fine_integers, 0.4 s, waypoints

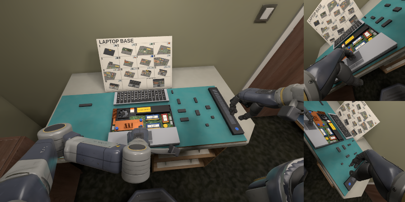R 350 -345 1041, 0 0 -100, 91 42 0, 13, tips 15 33 125, 24 61 126, 6 61 125, -10 40 66, -22 39 60. L 322 5 905, 4 0 -100, -100 -1 -4, 79, tips 14 1 125, 24 -94 125, 6 -93 124, -10 -40 66, -21 -39 60. Base. Camera 107 -9 1429, 65 -6 -76, -9 -100 0
35022,-34532,104052,-16860,-26488,-8,1334,1471,3266,12481,2392,6073,12551,643,6128,12529,-985,4022,6612,-2152,3925,5978,32159,525,90496,-22121,21951,-406,7927,1448,69,12480,2379,-9407,12484,622,-9310,12377,-976,-4034,6584,-2144,-3866,5952,0,0,0

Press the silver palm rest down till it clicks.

35552,-34779,103806,-16391,-26771,-15,2954,1471,2066,12481,2392,7273,12551,643,7328,12529,-990,4008,6563,-2100,3933,5916,32043,549,90274,-22264,22126,60,8089,1454,66,12484,2374,-9432,12475,699,-9553,12602,-980,-4033,6588,-2124,-3869,5965,10,-5,0
